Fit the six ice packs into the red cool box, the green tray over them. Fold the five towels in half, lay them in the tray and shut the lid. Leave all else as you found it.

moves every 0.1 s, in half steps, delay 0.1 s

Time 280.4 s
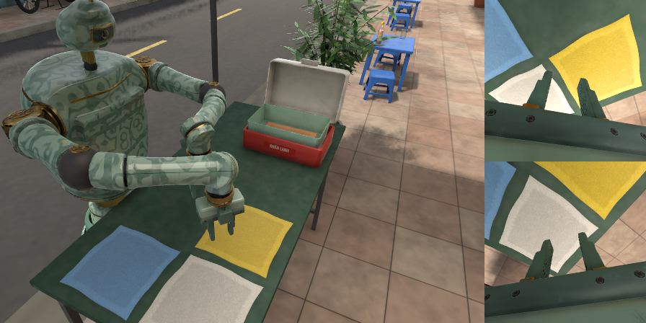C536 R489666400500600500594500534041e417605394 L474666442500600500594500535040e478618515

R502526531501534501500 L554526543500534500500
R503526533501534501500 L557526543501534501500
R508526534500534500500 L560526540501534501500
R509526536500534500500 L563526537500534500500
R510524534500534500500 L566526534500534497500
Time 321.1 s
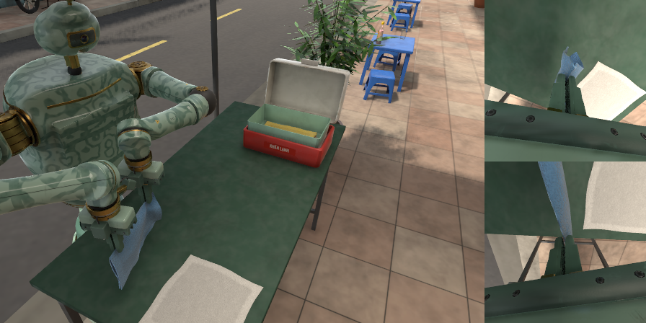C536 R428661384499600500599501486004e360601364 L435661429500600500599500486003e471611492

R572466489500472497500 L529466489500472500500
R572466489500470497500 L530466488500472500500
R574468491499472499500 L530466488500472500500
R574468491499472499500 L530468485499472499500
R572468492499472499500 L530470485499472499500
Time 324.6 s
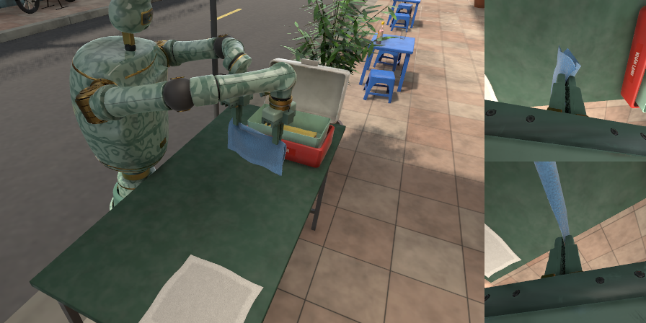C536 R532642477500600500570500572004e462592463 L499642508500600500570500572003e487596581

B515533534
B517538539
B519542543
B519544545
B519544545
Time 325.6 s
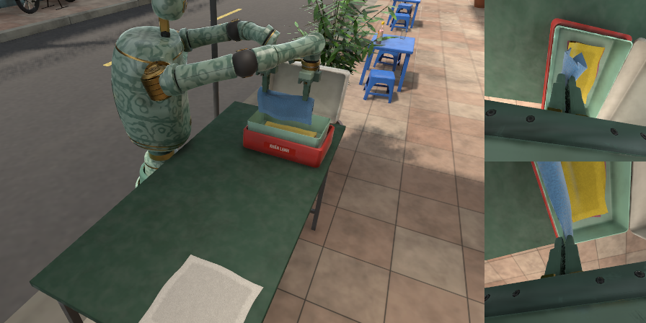C536 R569642561500600499546501589004e505592526 L529642582500600499547500589003e496596646

B507515516
B503507508
hold
hold
hold
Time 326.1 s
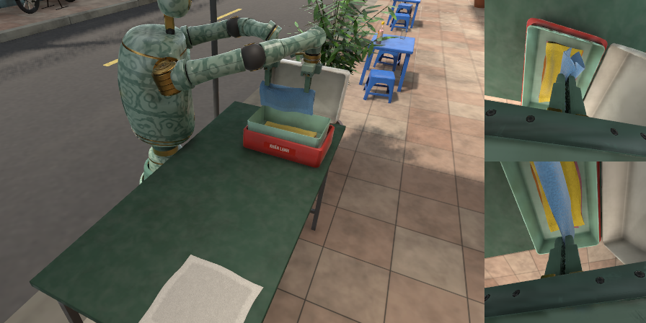C536 R573642577500600500542500591004e511592539 L531642596500600500542500591003e496596659

hold
hold
hold
hold
hold
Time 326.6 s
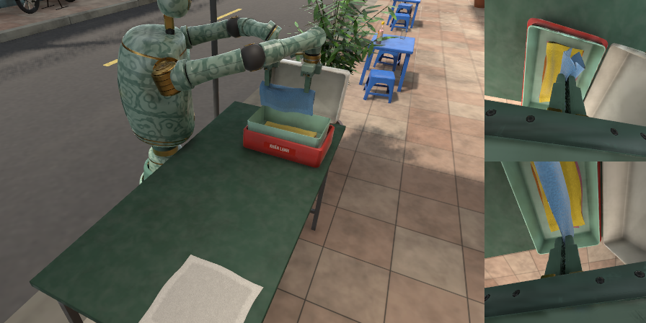C536 R572642577500600500542500591004e511592539 L531642595500600500542500591003e496596658

hold
hold
hold
hold
hold
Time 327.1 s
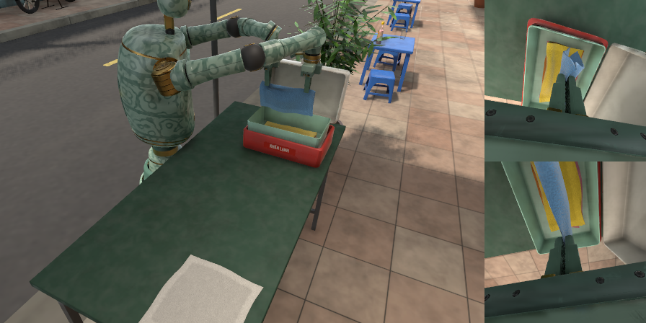C536 R572642576500600500542500591004e511592539 L531642595500600500542500591003e496596658

hold
hold
hold
hold
hold
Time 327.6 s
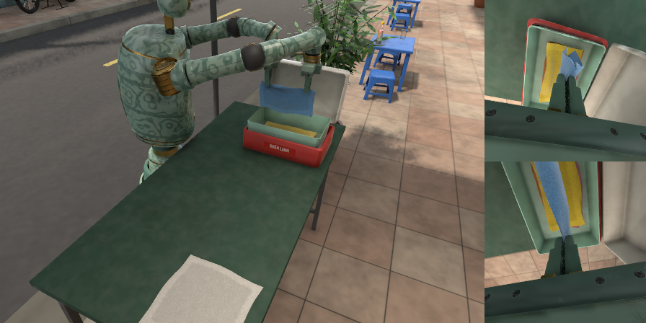C536 R572642576500600500542500591004e511592539 L531642595500600500542500591003e496596658

hold
hold
hold
hold
hold
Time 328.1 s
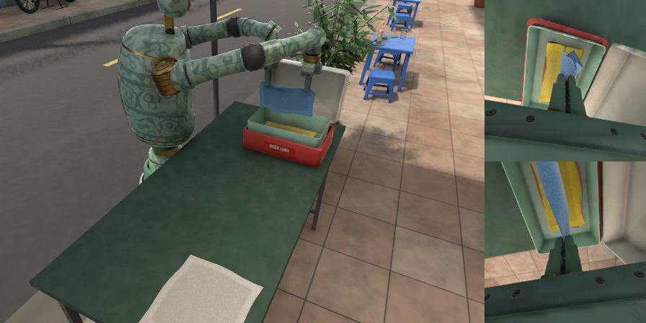C536 R572642576500600500542500591004e511592539 L531642595500600500542500591003e496596658

hold
hold
hold
hold
hold
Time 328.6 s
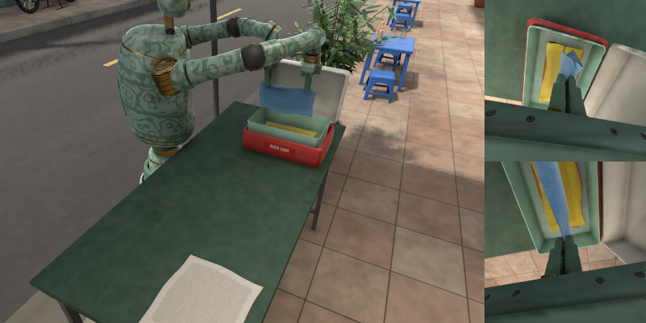C536 R572642576500600500542500591004e511592539 L531642595500600500542500591003e496596658

hold
hold
hold
hold
hold
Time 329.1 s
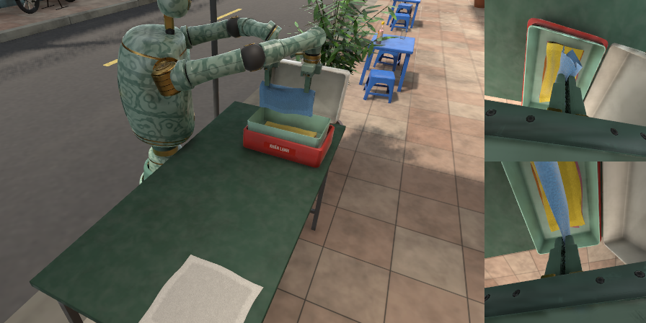C536 R572642576500600500542500591004e511592539 L531642595500600500542500591003e496596658

hold
hold
hold
hold
R511508500511500495500 L511508503511500495500
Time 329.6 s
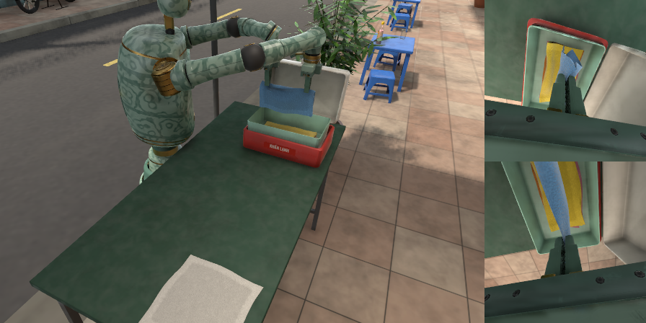C536 R572642576500600500542500591004e511592539 L531642595500600500542500591003e496596658

R523520501521500491500 L527520508521500491500
R528528501526502489500 L534528509526502489500
R529532508526502487500 L531532515524502488500
R526534519522502488500 L526534522520500489500
R521536525517500492500 L521536525516500491500
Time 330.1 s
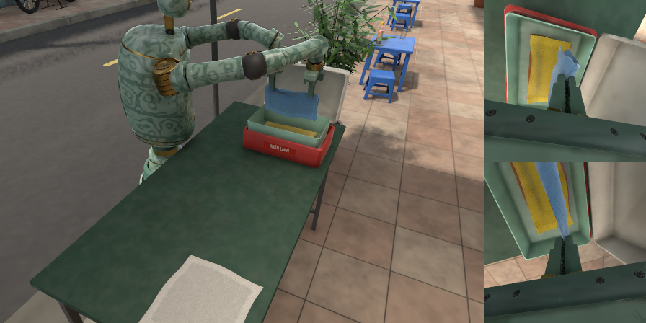C536 R578648577507598516542482589004e512598531 L538647598507598516542482589003e496597651

R516536526513500493500 L518536527513500493500
R515536527511500495500 L513538529510500496500
R513536529509500495500 L513538529507500496500
R511538526507500496500 L512538527507500496500
R507540516 L505540517
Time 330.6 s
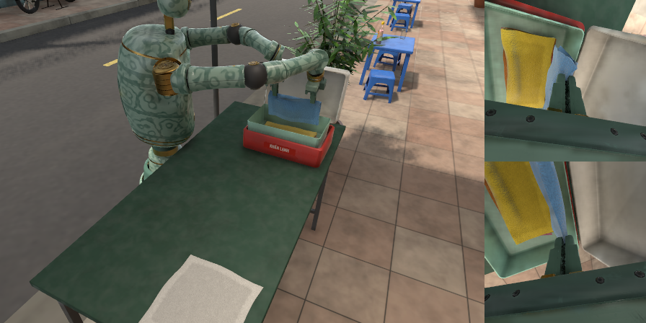C536 R583658584513595527541470586003e513607533 L543658605513595527541470586003e497603651

R499542501500500500500 L499542501
R491540484496500501500 L492540486496500501500
R487536471491500503500 L487536474491500503500
R485534467490500504500 L484536468490502504500
R484536468489500505500 L483536467490502504500
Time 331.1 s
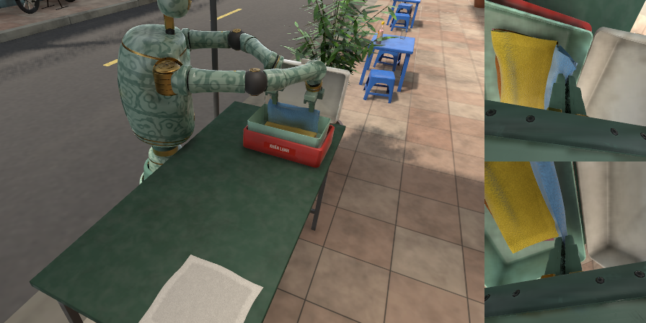C536 R582669583513596526541471587003e514612532 L542668604512596526541472587003e498609652

R484536468490500507500 L483536467489500505500
R484534468490500504500 L484536468489500505500
R484534466490500504500 L484534468489500505500
R483536467489500505500 L483534467490500504500
R484536468489500505500 L483536467490500504500
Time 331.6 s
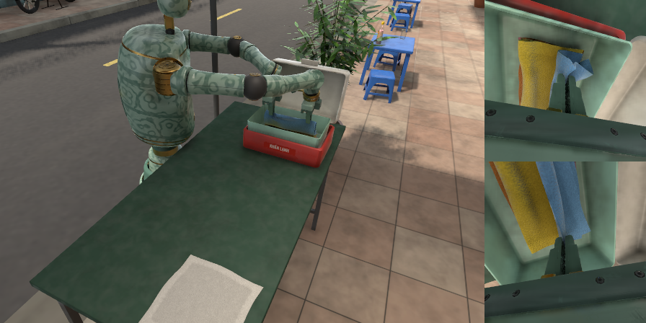C536 R578678574508598517542482589003e513615527 L538678595508598516543482589003e497617649

R485534470489500505500 L484536468489500505500
R487530471489500505500 L485532473489500505500
R487530474489500505500 L487528474489500505500
R488526478490500504500 L488526476490500504500
R489522480490500504500 L489524480490500504500
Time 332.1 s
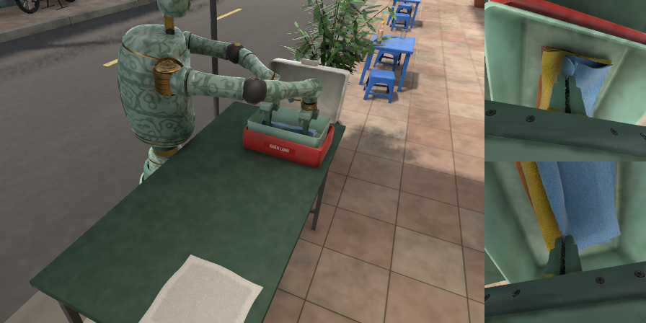C536 R575688566503600507543493590003e513618526 L534687587503600507543492590003e496624646

R491518484490500504500 L492518486491500503500
R492514488493500504500 L492514488493500504500
R496508493
L497502497
hold
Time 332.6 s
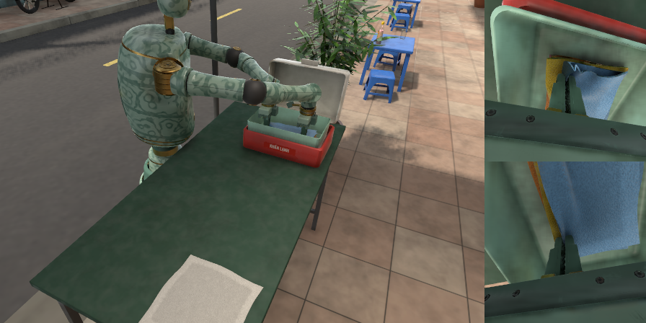C536 R573692563500600500543500590003e513619526 L532692584500600500543500590003e495627645

hold
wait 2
R497498497 L496500496
R496498493 L492500491
R496500493 L492500488
R496500493 L492500488
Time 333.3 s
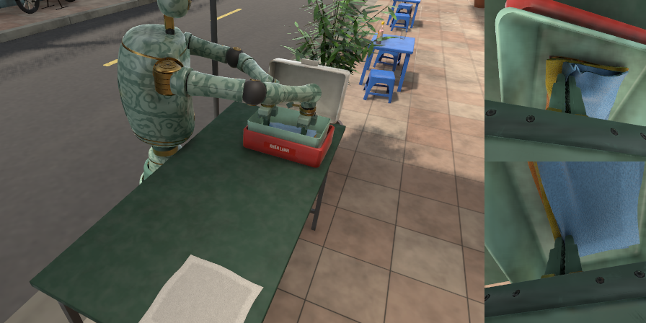C536 R572692562500600500543500590003e513619525 L532692583500600500543500590003e495628645

hold
hold
hold
R499500499499500499521 L497500500499500501521
hold
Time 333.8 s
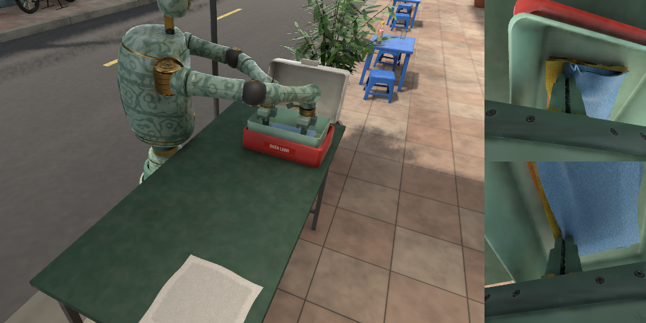C536 R572692561500600500543500590003e512619524 L531692581500600500543500590003e495628643

R500498500
hold
R499498501
hold
hold
R499486501 L499484501
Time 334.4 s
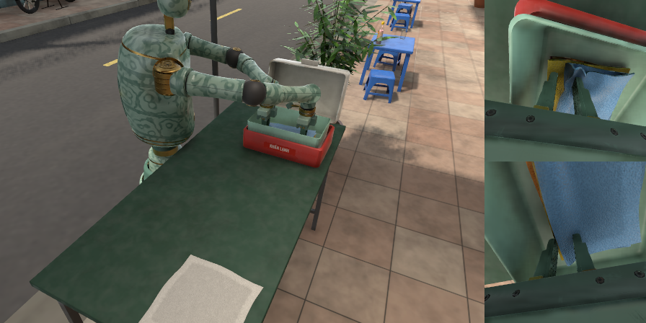C536 R572692561500600500543500590024e512619524 L531692581500600500543500590024e495628644

R500470503 L500470503
R500456506 L501456504
R498446507 L503446509
R498438510 L501438513
R498434513 L500432514
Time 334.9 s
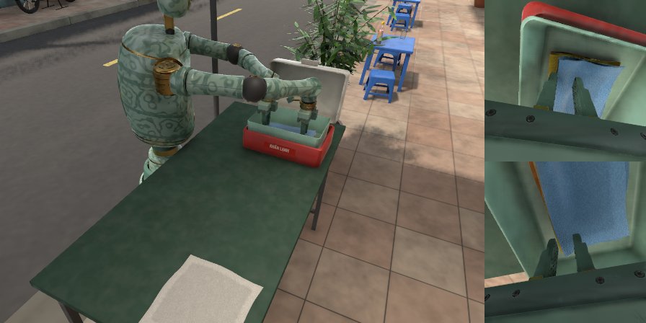C536 R572684562501600500543500590024e512614524 L531684582500600500543500590024e496623646

R497436514 L498434516
R495440513 L500440514
R497448511 L501448513
R497454508 L500456511
R498462507 L498464510
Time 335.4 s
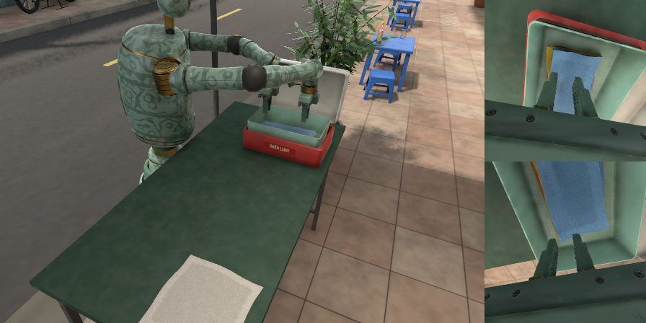C536 R572668565501600500543500590024e512605525 L532668586500600500543500590024e497613650

R498470507 L498470507
R498482504 L500482503
hold
hold
L497500500
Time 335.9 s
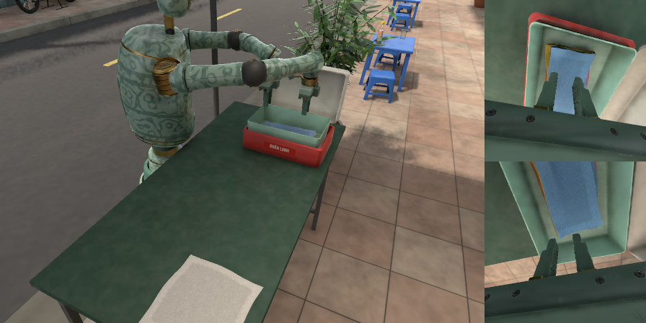C536 R572662567500600500543500590024e512601526 L532662588500600500543500590024e497609651

hold
hold
hold
B498496496
B495489488
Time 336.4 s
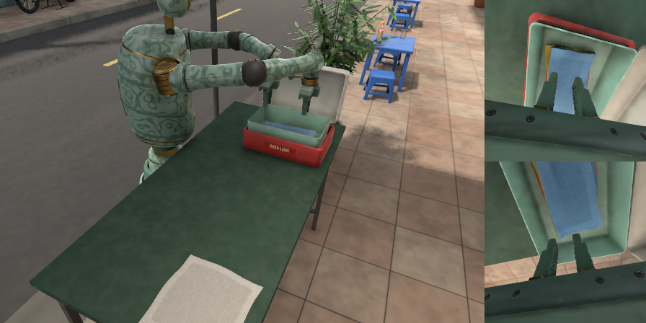C536 R572662567500600500543500590024e512602526 L531662587499600500543500590024e498609652

B491481480
L496498493501500499500 B487475473
B483469466
L499498499 B480464460
L499498499 B478460456
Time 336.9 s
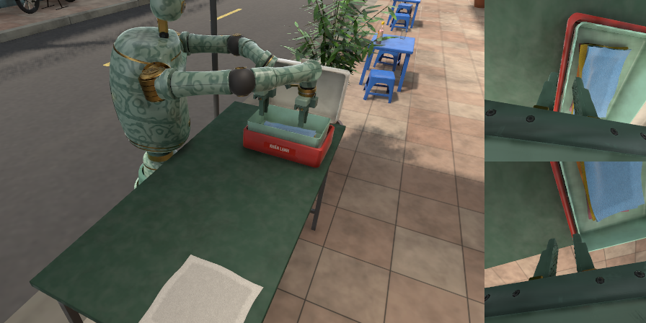C536 R563662538500600500552500586024e502602507 L525662563500600500552500586024e497609633

B477457454
B477457453
B477457453
B478459455
B480462459
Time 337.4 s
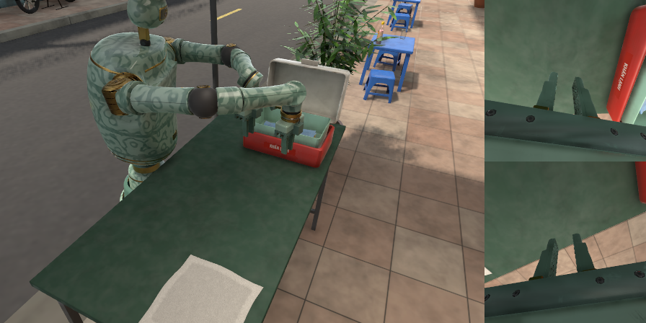C536 R540662489500600500566500576024e475602469 L507662520500600500566500576024e492609594

B483468464
B486474471
B490480478
B494487486
B497493494
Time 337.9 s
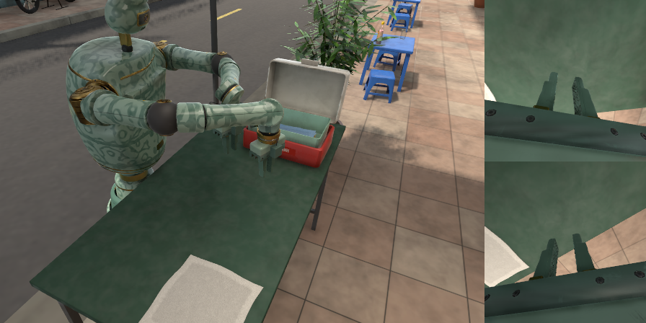C536 R521662459501600500574500568024e452602445 L492662494500600500574500568024e484609567

B499493494
B501485486
B501474475
B500464465
B500456458
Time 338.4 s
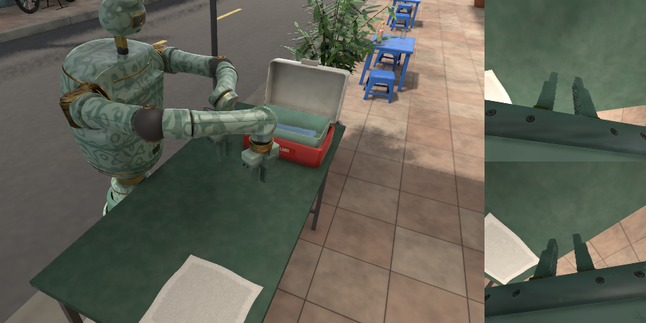C536 R514662444500600499577500563024e444601435 L486662480500600500577500563024e483609555

B500450452
B500446449
B499444447
B499445448
B500448450
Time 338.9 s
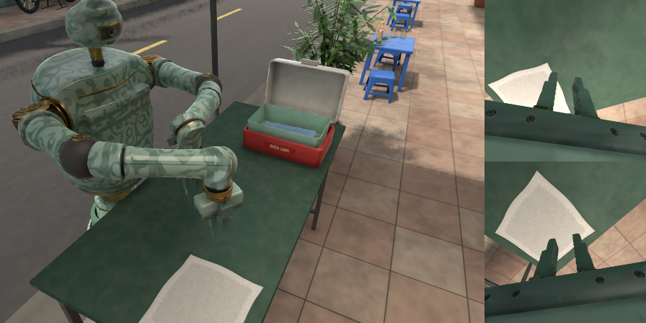C536 R484662394500600500588500548024e415602400 L464662434500600500588500548024e474609511

B500455456
B500462463
B500471472
B500481482
hold
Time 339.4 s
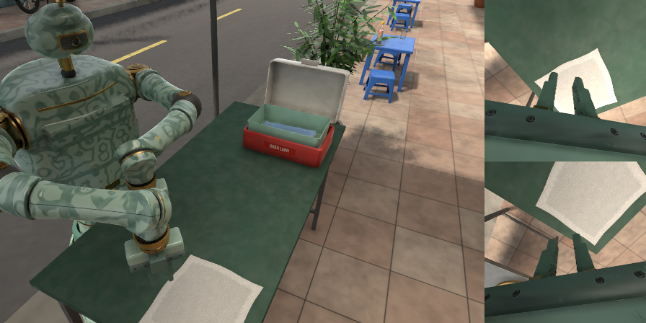C536 R455662361501600500593499536024e386602375 L441662404500600501593499536024e461609476

hold
hold
hold
hold
hold
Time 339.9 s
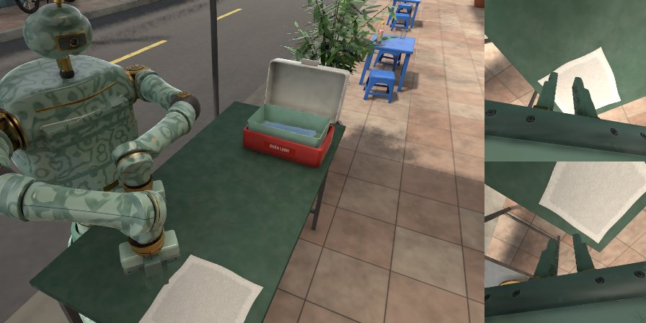C536 R455662361500600500594500535024e384602373 L440662403500600500594500535024e460609473

hold
hold
hold
hold
R497506503500508500516 L507508504500508500516
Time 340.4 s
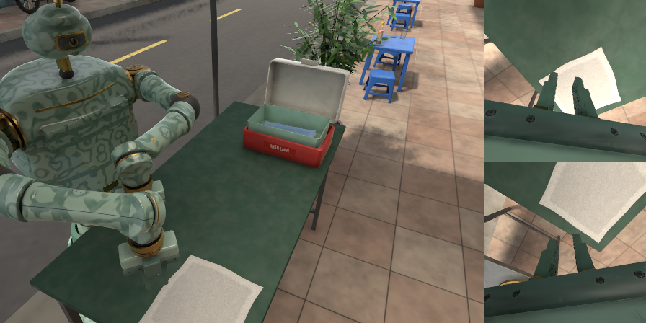C536 R455662360500600500594500535024e383602373 L440662403500600500594500535024e460609473

R494516503500516500500 L515516510500516500500
R493526501500524500500 L524524513500524500500
R491530503500528500500 L528530515500528500500
R489534505501532501500 L534536515500532500500
R486538508501534501500 L539540515500534500500
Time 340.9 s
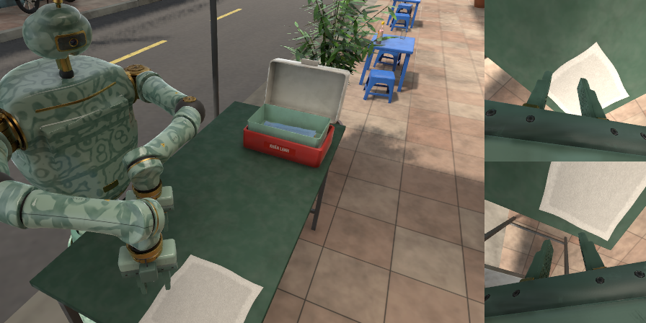C536 R453668361500600500599500517040e382604371 L446668406500600500599500517040e463614476

R486542511500536500500 L541542514500536500500
R487542512500536500500 L541542514500536500500
R485542514500536500500 L541542511500536500500
R485542517501534499500 L541542508500534500500
R487538515501532499500 L539538507499530499500
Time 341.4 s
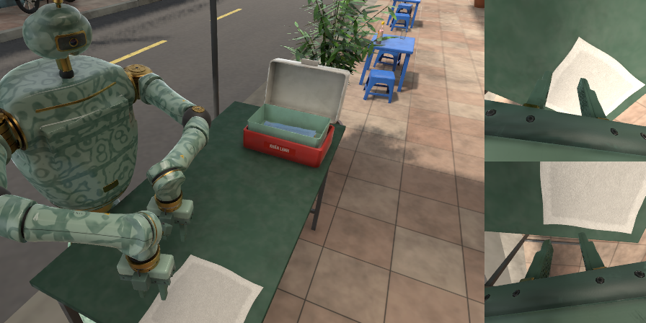C536 R449679364500600500599500484040e379610369 L457679409499600500599501483040e467624481

R488534514500528500500 L534534504499528499500
R490528515500524500500 L527530502500524500500
R491524514500522500500 L523526503501522499500
R494520511500518500500 L518518502500518497500
R494516508500512500500 L514512500499512499500
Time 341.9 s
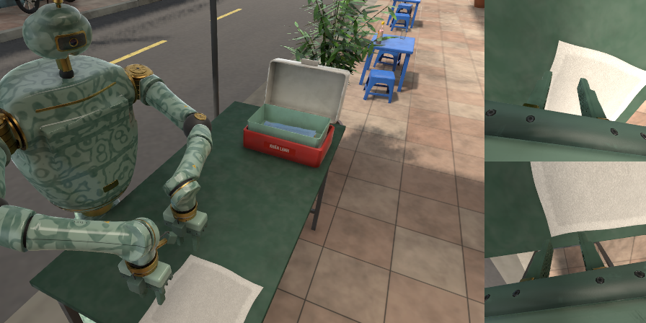C536 R447688368500600500592500461040e377616367 L465688410500600501592500461040e467631482

R497506506500506500500 L507508502500506500500
L501502501500502500500
hold
hold
R499518501 L500516500
R499536501 L501536499
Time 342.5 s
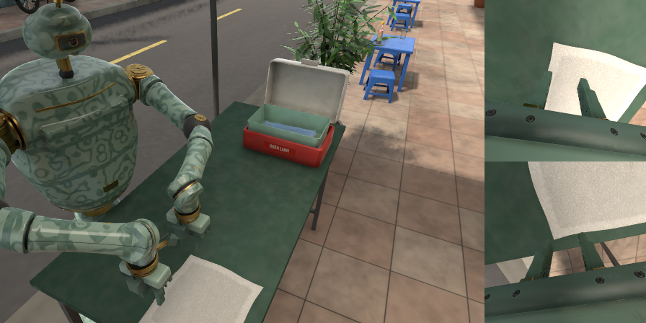C536 R446689368500600500590500457040e376617367 L466689410500600500590500457040e467632483

R496552501 L501552499
R496558501 L503556500
R497558503 L501556501
R497552503 L500552500
R499546501 L500544500
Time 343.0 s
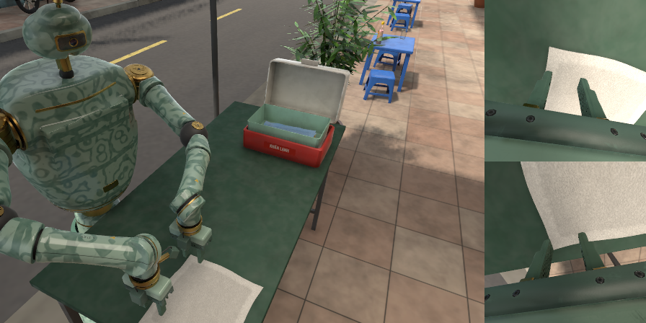C536 R446703369500600500590500457040e378624369 L467702410500600500590500457040e463639482

R499538501 L500536500
R500528500 L499528501
R500520500 L499520501
R499510501 L500510500
R499504501 L500504500
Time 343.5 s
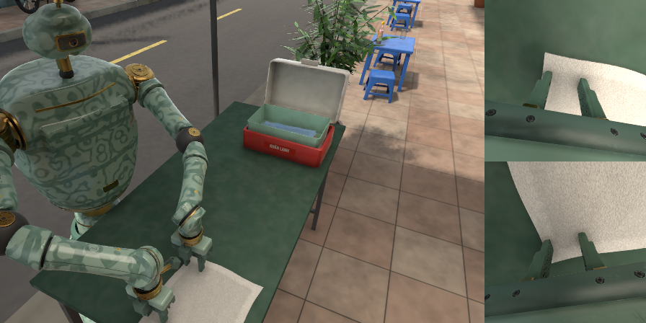C536 R446712369500600500590500457040e379630371 L467712410500600500590500457040e460643481

hold
hold
R491504505 L493504504
R484504509 L486504508
R477504514 L476504512
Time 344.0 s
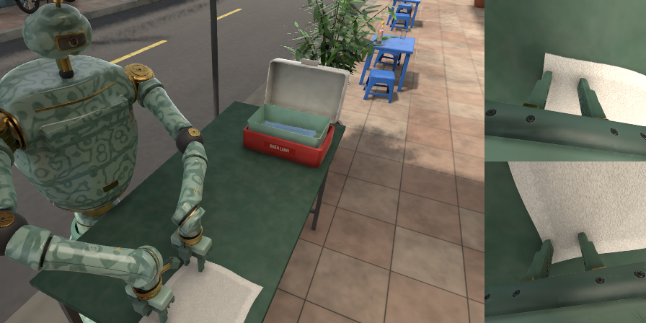C536 R445712369500600499591499457040e378630370 L466712410500600500590500457040e460643481

R468504516 L468504516
R463504519 L466504519
R460504519 L461504520
R460504519 L460504522
R460504519 L461504520
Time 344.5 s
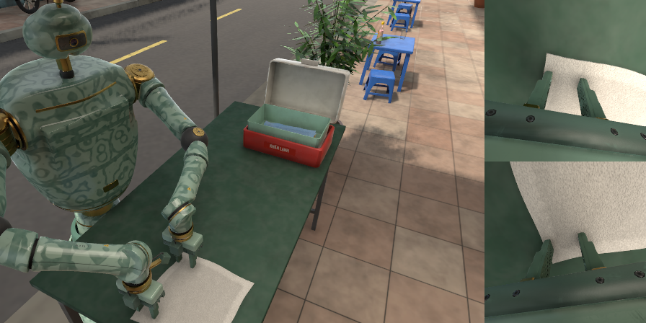C536 R438712373501600499590499457040e372629367 L459712414501600499590499457040e463645485

R458504520 L461504520
R458504520 L461504520
R463504519 L461504520
R464504517 L466504519
R467504515 L468504516
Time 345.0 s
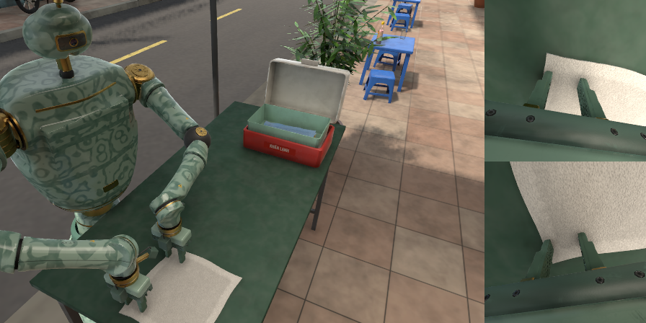C536 R429712377501600499590499457040e365628363 L450712418501600499590499457040e465646488

R470504515 L473504515
R474504513 L474504513
R479504509 L478504512
R484504507
hold
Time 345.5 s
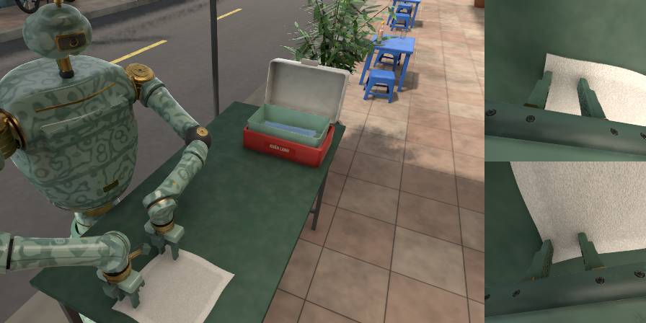C536 R424712380501600499590499457040e361628362 L445712421500600500590499457040e466647490

hold
hold
R494490503 L494490503
R497474500 L499474501
R509460495 L510460496
R523456489 L526456489
